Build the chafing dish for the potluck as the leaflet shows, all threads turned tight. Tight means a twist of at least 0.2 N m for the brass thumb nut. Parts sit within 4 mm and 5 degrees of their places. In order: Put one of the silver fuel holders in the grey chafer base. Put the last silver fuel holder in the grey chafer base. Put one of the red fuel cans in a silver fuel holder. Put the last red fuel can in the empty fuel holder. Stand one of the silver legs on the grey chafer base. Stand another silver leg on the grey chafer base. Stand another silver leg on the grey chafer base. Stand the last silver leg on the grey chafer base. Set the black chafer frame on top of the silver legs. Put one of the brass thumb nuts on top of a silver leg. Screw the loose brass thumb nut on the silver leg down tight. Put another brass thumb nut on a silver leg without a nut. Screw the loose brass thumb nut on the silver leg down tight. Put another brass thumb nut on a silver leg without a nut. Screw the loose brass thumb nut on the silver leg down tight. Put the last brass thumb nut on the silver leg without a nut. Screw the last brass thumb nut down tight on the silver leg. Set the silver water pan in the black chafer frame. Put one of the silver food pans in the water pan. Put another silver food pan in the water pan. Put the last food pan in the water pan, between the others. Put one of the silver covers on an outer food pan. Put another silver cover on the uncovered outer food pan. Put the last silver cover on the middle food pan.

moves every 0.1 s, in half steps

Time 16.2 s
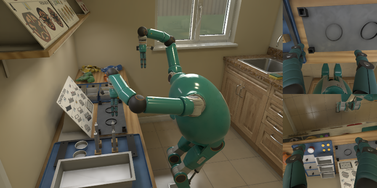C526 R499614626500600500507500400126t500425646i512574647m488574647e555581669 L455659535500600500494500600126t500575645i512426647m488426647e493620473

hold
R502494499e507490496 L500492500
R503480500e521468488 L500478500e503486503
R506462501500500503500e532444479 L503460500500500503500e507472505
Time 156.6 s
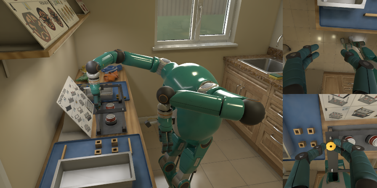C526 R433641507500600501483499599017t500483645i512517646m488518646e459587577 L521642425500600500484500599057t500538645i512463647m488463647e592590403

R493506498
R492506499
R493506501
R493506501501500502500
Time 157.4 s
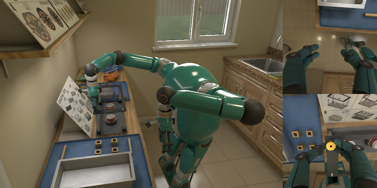C526 R430644507500600502483498598017t500483645i512517646m488518646e459588575 L521642425500600500484500599057t500538645i512463647m488463647e592590403

R500506500
R500506500
R500504500
R500504500
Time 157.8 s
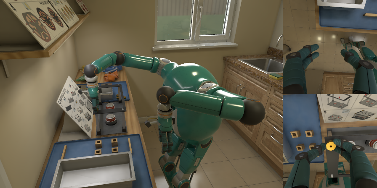C526 R430646507500600502483498598017t500483645i512517646m488518646e459589575 L521642425500600500484500599057t500538645i512463647m488463647e592590403

R500504500
R500504500
hold
R500500500
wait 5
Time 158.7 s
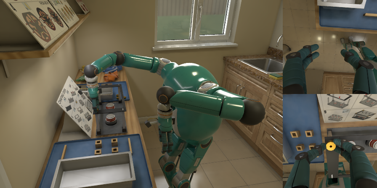C526 R430646507500600502483498598017t500483645i512517646m488518646e458589575 L521642425500600500484500599057t500538645i512463647m488463647e592590403

R497500500497546500500
R496500501496594501500
R496500501496612501500
R496500501498614501500
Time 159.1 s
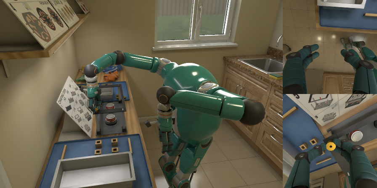C526 R430646507500600500537500593017t500483645i512516646m488518646e459588576 L521642425500600500484500599057t500538645i512463647m488463647e592590403

R494500499500614500500
R496500501500614500500
R497500503500614500500
R497500503499614498500e504484499
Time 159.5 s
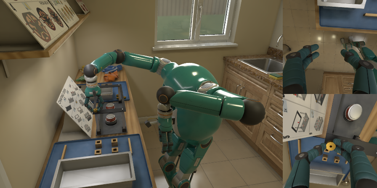C526 R429646507499600500594500533017t500483645i512516646m488518646e459586576 L521642425500600500484500599057t500538645i512463647m488463647e592590403

R497500503499614498500
R497500505500612500500
R498500504502612499500
R500500503502614499500
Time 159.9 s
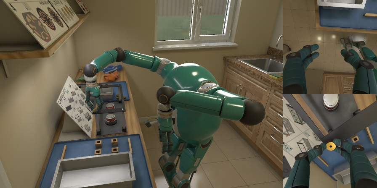C526 R429646508500600500587500451017t500483645i512516646m488518646e460583576 L521642425500600500484500599057t500538645i512463647m488463647e592590403

R501500504500614500500
R501500504500614500500
R503500503500614500500
R504500502502606499500
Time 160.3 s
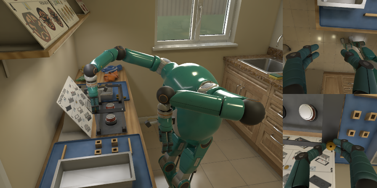C526 R429646509500600500520500402017t500483645i512516646m488518646e461580576 L521642425500600500484500599057t500538645i512463647m488463647e592590403

R503500503500566500500e506486498
R501500502500524500500t500508498i500494498
Rt500506499i500495499m500493498
R500502500t500507498m500492498
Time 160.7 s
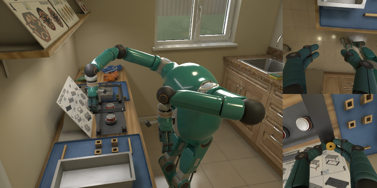C526 R429646509500600500491500400017t500482646i512516646m488518646e462578576 L521642425500600500484500599057t500538645i512463647m488463647e592590403

Rt500505498i500497499m500495498
R500500497t500502499i500499499m500498499
R502500496500498500500t500499500i500501500m500501500
R502500496t500498500i500502500m500502500
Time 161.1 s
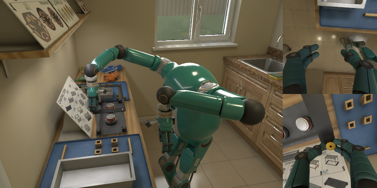C526 R430646508500600500492500400020t500481646i512517646m488519646e462579575 L521642425500600500484500599057t500538645i512463647m488463647e592590403

R502500499500490500500t500497500i500503500m500503500
R500500500500454500500t500496500i500504500m500504500
R498500501500414500500i500504500
R497500500500396500500m500501500
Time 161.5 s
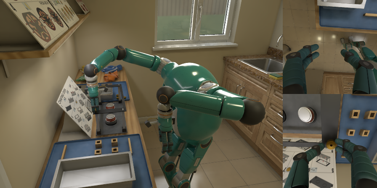C526 R430646508500600500535500406028t500477646i512522646m488522646e461580575 L521642425500600500484500599057t500538645i512463647m488463647e592590403

R497500500498390501500
R499500498498390501500
R500500500501388502500
R500500500501388502500
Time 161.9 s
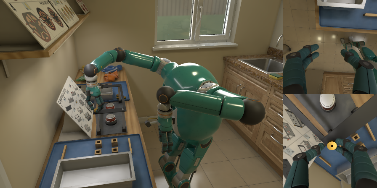C526 R429646508500600501593500463028t500477646i512522646m488522646e460583576 L521642425500600500484500599057t500538645i512463647m488463647e592590403

R500500497500390500500i500499500
R499500498498390501500e497506503
R500500500498388501500
R500500500501388502500
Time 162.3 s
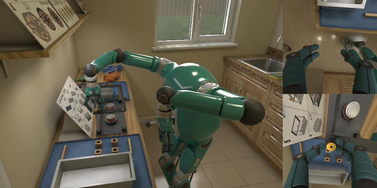C526 R429646508500600500590500544028t500477646i512522646m488522646e459586577 L521642425500600500484500599057t500538645i512463647m488463647e592590403

R502500499501390502500
R502500499500390500500t500499500
R502500499500388500500i500501500m500501500
R502502499498388501500
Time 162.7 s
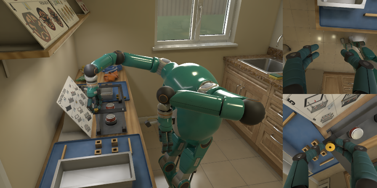C526 R430646507500600500528500596029t500476646i512522646m488522646e458588576 L521642425500600500484500599057t500538645i512463647m488463647e592590403

R502500499498388501500
R501500502500390500500
R501500502500390500500e498502501
R500500500498388501500
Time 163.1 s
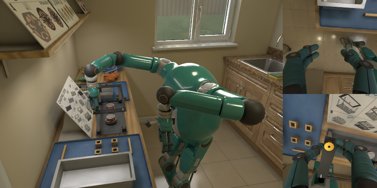C526 R430646508500600500447500585030t500476646i512523646m488523646e458590577 L521642425500600500484500599057t500538645i512463647m488463647e592590403

R500500500498388501500
R501500502501390502500
R501500502501390502500
R501500502500388500500
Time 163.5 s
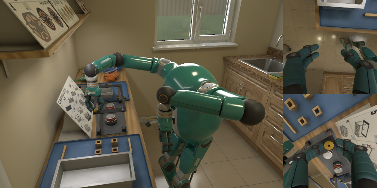C526 R430646508500600500402500519030t500476646i512523646m488523646e457592577 L521642425500600500484500599057t500538645i512463647m488463647e592590403

R500500500500388500500
R498500501500388500500
R498500501498390501500
R500500503498390501500
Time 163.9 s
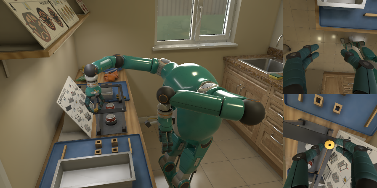C526 R430646508500600500420500440030t500476646i512523646m488523646e457594577 L521642424500600500484500599057t500538645i512463647m488463647e592590403

R500500503500396500500e500500500
R498500501500434500500
hold
hold
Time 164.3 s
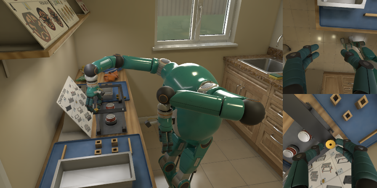C526 R430646508501600500450500413030t500476646i512523646m488523646e457594578 L521642425500600500484500599057t500538645i512463647m488463647e592590403

R500500500500500500500
hold
R502500499t500505499i500496500m500496500
R503500497t500506499m500495500
R505500496500502500500t500506500i500496500
Rt500505500i500496500m500495500
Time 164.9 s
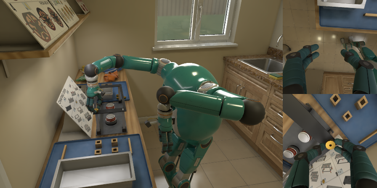C526 R430646508500600500449500414021t500481645i512520647m488519646e457594577 L521642425500600500484500599057t500538645i512463647m488463647e592590403

R502500499500502500500t500499500i500500501m500495500
Rm500495500
R502500499500510500500m500495500
R502500499500546500500t500507498i500495498m500497499
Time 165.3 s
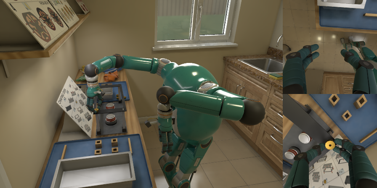C526 R431646508500600500443500418020t500480645i512520647m488515647e457594577 L521642425500600500484500599057t500538645i512463647m488463647e592590403

R502500499500584500500t500515495i500489496m500492496
R502500499502604499500t500517494i500488496m500492496
R502500499502610499500t500517493i500486495m500489495
R503500497500610500500t500519491i500483493m500488495
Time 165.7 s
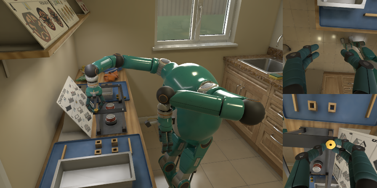C526 R431646507500600500402500481015t500484645i512519647m488512645e457593577 L521642425500600500484500599057t500538645i512463647m488463647e592590403

R502498496500612500500t500521490i500481492m500487494
R500498497500612500500t500524488i500478491m500485494
R500498497500612500500t500526486i500476490m500485493e504486499
R500498497499612498500t500527485i500475489m500485493
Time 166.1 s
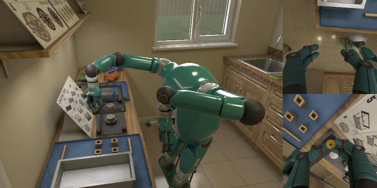C526 R431646507500600500420500560013t500485644i512519647m488510645e457592577 L521642425500600499484500599057t500538645i512463647m488463647e592590403

R499498496499610498500t500528485i500474488m500485493
R497498497502610499500t500527485
R497498497500612500500
R499498498500612500500
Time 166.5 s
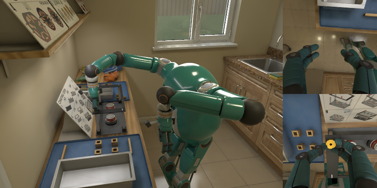C526 R431646506499600500491500600012t500485644i512519647m488510644e458590576 L521642424500600500484500599057t500538645i512463647m488463647e592590403

R499498498499610498500e504486499
R497498500499610498500
R497498500500612500500
R497498500500612500500
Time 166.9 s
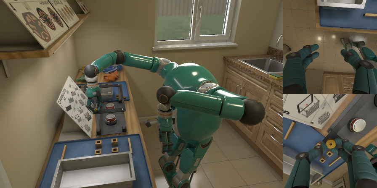C526 R430646506499600500568500574012t500485644i512519647m488509644e459587575 L521642425500600500484500599057t500538645i512463647m488463647e592590403

R498498501499612498500
R497498503499612498500i500473487m500487494
R497498503500610500500
R500498503500612500500
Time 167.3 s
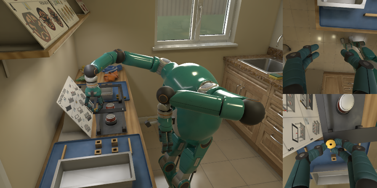C526 R430646506500600500600500499012t500485644i512519646m488509644e459586575 L521642425500600500484500599057t500538645i512463647m488463647e592590403

R500498503500612500500e506480498
R500498503502612499500
R500498503499612498500
R503498503500610500500
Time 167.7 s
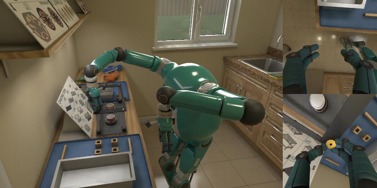C526 R429646507500600500566500425012t500485644i512519646m488509644e461582575 L521642424500600500484500599057t500538645i512463647m488463647e592590403

R503498503500610500500
R504498502500612500500
R503498503500604500500
R501498502499564498500
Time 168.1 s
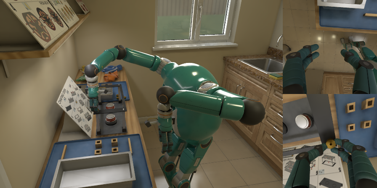C526 R430646508500600500496500400012t500485644i512519646m488509644e462579575 L521642425500600500484500599057t500538645i512463647m488463647e592590403

R500498500499524498500i500472487m500488495
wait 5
R502496499
hold
hold
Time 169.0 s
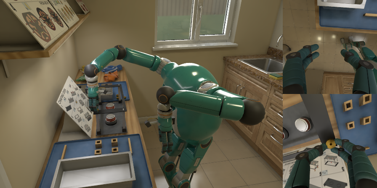C526 R430646508500600500491500400012t500485644i512519647m488509645e462579575 L521642425500600500484500599057t500538645i512463647m488463647e592590403

hold
R502496499t500514494i500485495m500494498
R503496497500498500500t500499500i500499500m500499500
Rt500499500i500501500m500501500
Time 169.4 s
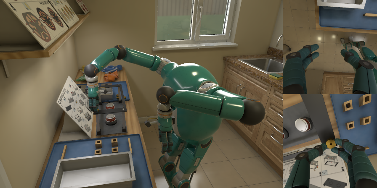C526 R430646507500600500492500400013t500484644i512520647m488510645e462579575 L521642425500600500484500599057t500538645i512463647m488463647e592590403

R502498499500492500500t500498500i500502500m500502500
R500500500500454500500t500498499i500504499m500504499
R498500501501414502500t500495500i500505499m500510500
R498502501501396502500t500494501m500513501
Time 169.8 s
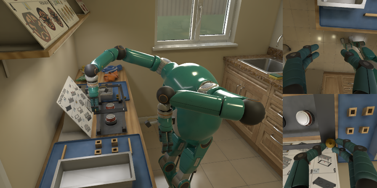C526 R430646507500600500525500403021t500481644i512523646m488514645e461580575 L521642425500600500484500599057t500538645i512463647m488463647e592590403

R500502500500390500500i500501500m500509502
R499500498500388500500i500498500e497508500
R497500500500388500500
R499498498500388503500
